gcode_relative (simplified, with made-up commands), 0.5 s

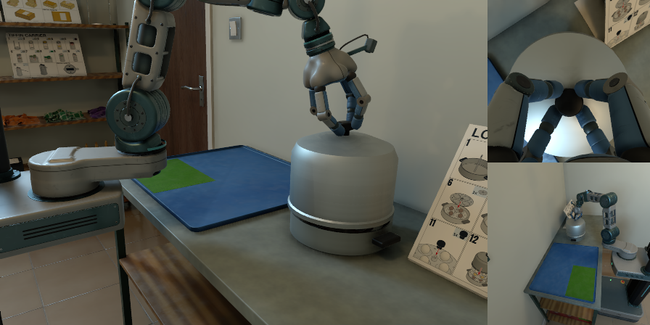R 569 -333 1077, 31 -21 -93, -94 -23 -26, 29, tips 0 -23 156, 23 0 157, 0 26 157, -25 0 157. Base. Camera -79 -905 1243, 54 79 -29, 83 -56 1

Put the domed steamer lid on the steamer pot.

G91 G1 X-0.1 Y-1.3 Z-12.2 A0.1 B-0.6 C0.0 S14.6
M100 (thumb) 0.0 -1.0 1.0
